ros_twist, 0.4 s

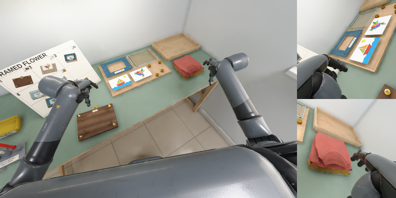R 571 -463 895, 5 -2 -100, 97 -25 5, 96, tips 17 -37 107, 32 130 106, 6 131 107, -21 131 104. L 519 243 902, 0 0 -100, -99 16 0, 71, tips 17 13 122, 29 -105 124, 6 -44 76, -13 -40 69. Base. Head -9 57. Camera 119 -11 1410, 54 -8 -84, -16 -99 0

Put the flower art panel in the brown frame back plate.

right_twist: {linear: {x: 0.000, y: 0.000, z: 0.000}, angular: {x: 0.00, y: 0.00, z: 0.00}}
right_gripper: {position: 0.096}
right_thumb: {thumb_x: 0.000, thumb_y: 0.000, thumb_z: 0.000}
right_index: {index_x: 0.000, index_y: 0.000, index_z: 0.000}
right_middle: {middle_x: 0.000, middle_y: 0.000, middle_z: 0.000}
right_ring: {ring_x: 0.000, ring_y: 0.000, ring_z: 0.000}
left_twist: {linear: {x: 0.000, y: 0.000, z: 0.000}, angular: {x: 0.00, y: 0.00, z: 0.00}}
left_gripper: {position: 0.071}
left_thumb: {thumb_x: 0.000, thumb_y: 0.000, thumb_z: 0.000}
left_index: {index_x: 0.000, index_y: 0.000, index_z: 0.000}
left_middle: {middle_x: 0.000, middle_y: 0.000, middle_z: 0.000}
left_ring: {ring_x: 0.000, ring_y: -0.001, ring_z: -0.002}
cmd_vel: {linear: {x: 0.003, y: 0.000}, angular: {z: 0.065}}
head: {pan: 0.00, tilt: 0.00}
